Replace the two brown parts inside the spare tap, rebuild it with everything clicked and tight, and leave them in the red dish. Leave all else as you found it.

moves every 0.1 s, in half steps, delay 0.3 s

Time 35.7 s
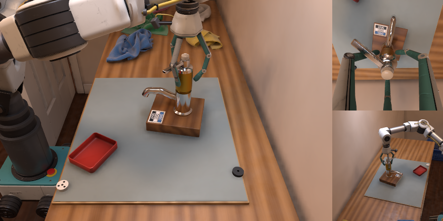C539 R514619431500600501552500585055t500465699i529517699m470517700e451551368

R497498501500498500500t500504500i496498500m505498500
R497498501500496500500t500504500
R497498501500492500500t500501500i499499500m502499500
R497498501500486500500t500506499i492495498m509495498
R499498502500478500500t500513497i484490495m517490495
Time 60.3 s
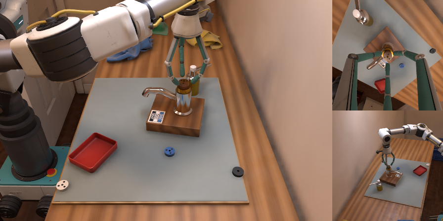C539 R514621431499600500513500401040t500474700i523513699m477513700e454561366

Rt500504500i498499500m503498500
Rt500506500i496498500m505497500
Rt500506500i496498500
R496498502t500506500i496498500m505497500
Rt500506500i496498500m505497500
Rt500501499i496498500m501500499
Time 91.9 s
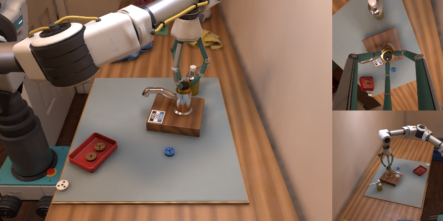C539 R514622430499600500549501413051t500469700i529516700m473515700e454563366

R404484426m505497499
R394508415i498499500e422516397
R390528415
R390540415
R389548417
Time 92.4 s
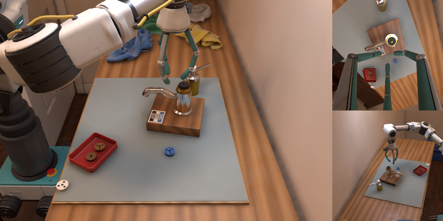C539 R503613421500600500549500413041t500473700i523514700m476514699e448561358

R392550416
R391548418
R391548418
R391548418
R392550416
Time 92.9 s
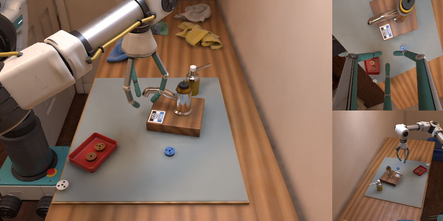C539 R481622403500600500549500413040t500474700i523514700m477513699e427569334

R392550416
R392550416
R391548418
R391548418
R391550418
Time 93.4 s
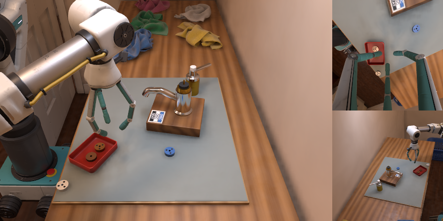C539 R462631387500600501549500413040t500474700i523513700m477513699e408577323

R392552419e334560489
R403554425
R415554435e359556509
R440548457e396542510
R463542476
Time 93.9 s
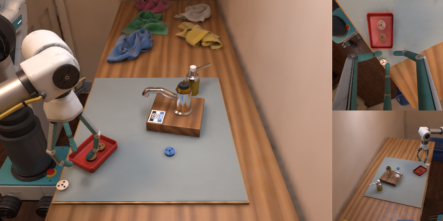C539 R442641371500600500549500413040t500474700i523513700m477513699e378588316

hold
R494516499
hold
hold
hold
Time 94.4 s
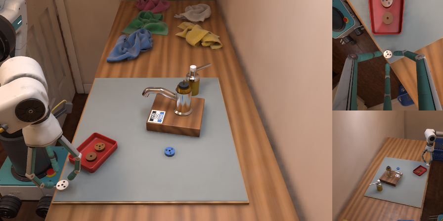C539 R432650363499600500549501413040t500474700i523513700m477513699e358596318

hold
R499512502
R501528503
R499538502
R499538502
R499526502
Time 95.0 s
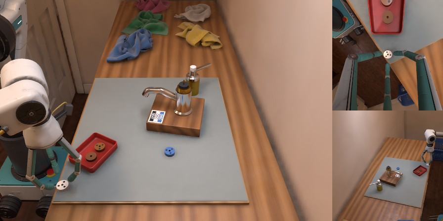C539 R432651363499600500549500413040t500474700i523513700m477513699e358596318

hold
hold
hold
hold
Rt500503500i497498500m502499500
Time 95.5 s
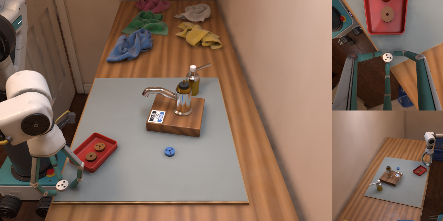C539 R432658363499600500549501413040t500474700i523513700m477513699e357596318

Rt500505500i496497500m504498500
Rt500505500i496497500m504498500
Rt500505500i496497500m504498500
Rt500505500i495498500m504498500
Rt500505500i495498500m504498500
Rt500501499i498499499m502499499
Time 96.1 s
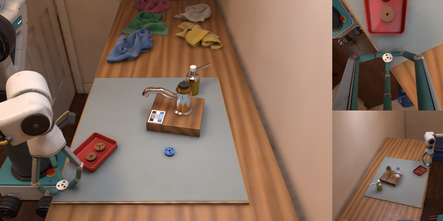C539 R432658363499600500549501413030t500479700i519510700m481511699e357596318

Rt500505498i493495497m507496497
Rt500509497i488492495m512493496
Rt500511497i486492495m514492496
hold
Ri486493495m513492495
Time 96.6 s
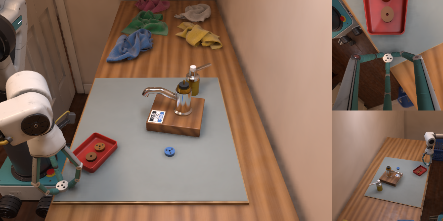C539 R432658363499600500549501413025t500482699i517509699m483510699e357596318

hold
hold
R503478507
R513456513
R537434532
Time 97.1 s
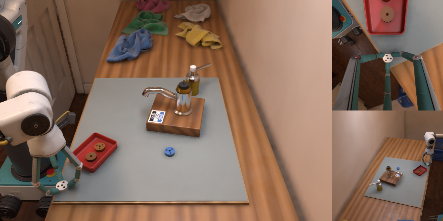C539 R432658363499600500549501413024t500483699i516509699m483510699e357596318

R561424553
R583424571
R596426581
R602432587
R602434590e655440521
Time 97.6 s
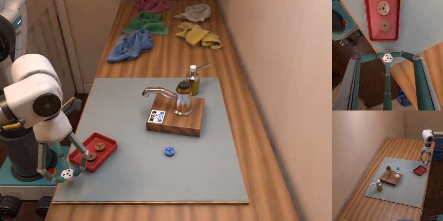C539 R440647369499600500549500413024t500483699i516509699m483510699e371591316

R604438591
R604438591
R604440591
R606440592
R606440592
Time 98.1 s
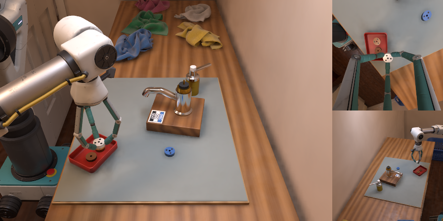C539 R460635386499600500549501413024t500483699i516509699m483510699e403579321

R606440592e615448576
R604440591
R604440591
R604442591
R606444592i486494495m514491495
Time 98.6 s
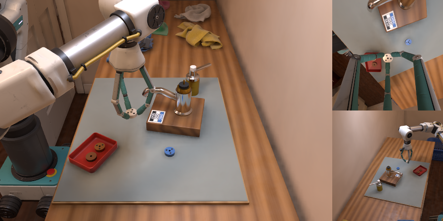C539 R481624403499600500549501413024t500483699i516509699m483510699e428568335

R608446593
R606452592
R600472586e571478603
R589496577t500509497i488494496m512493496e561490593
R562520556t500510497i486494496m514492495e543504564
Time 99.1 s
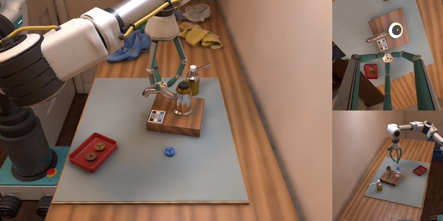C539 R502613421499600500549501413024t500483699i516509699m483510699e446561355

R535534535t500506498i491496497m510494496e525516532
R514530515m510494497
hold
hold
hold
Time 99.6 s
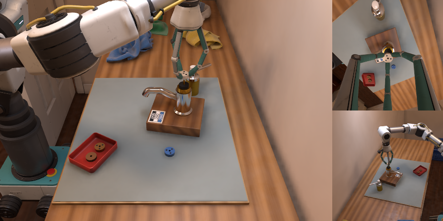C539 R514616431499600500549501413024t500482699i516509699m483510699e454560368

hold
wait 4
R498502503
R496508502
R496514502
R496516502
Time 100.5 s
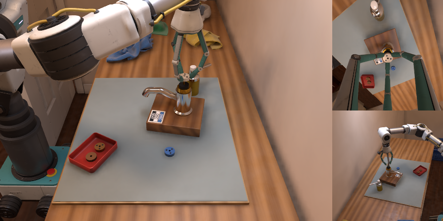C539 R515617431499600500549501413024t500482699i516510699m482510699e454561367

R498518503
R498520503
R499516502m511495496
R497510501
hold
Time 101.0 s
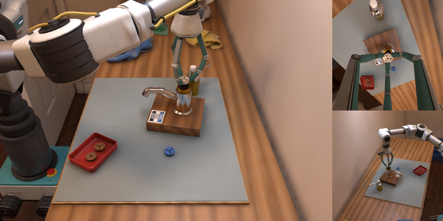C539 R514620431499600500549501413024t500482699i516510699m482510699e454562367

hold
hold
R498496503t500504499i493496498m508495498
Rt500501499i497499499m503498499
R498494503t500499500i500501500m499500500
R499490502t500499500i501501500m499501500
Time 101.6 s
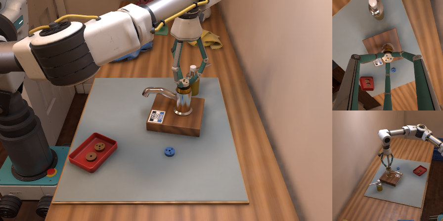C539 R514622431499600500549501413025t500482699i516509699m483511699e455563366

R497474501t500498500i502501500m499501500
R497456498t500498500i502501500m498501500
R492442486t500495500i504502500m496502500
R488440469t500495500i504502500
R479462438m498501500
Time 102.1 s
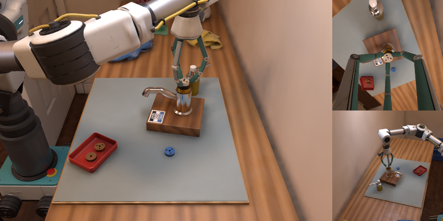C539 R514621431499600500549501413029t500480699i518511699m481512699e455563367

R471492408
R465524388t500499501e443524409
R462546381e437532406
R461564386
R463578394
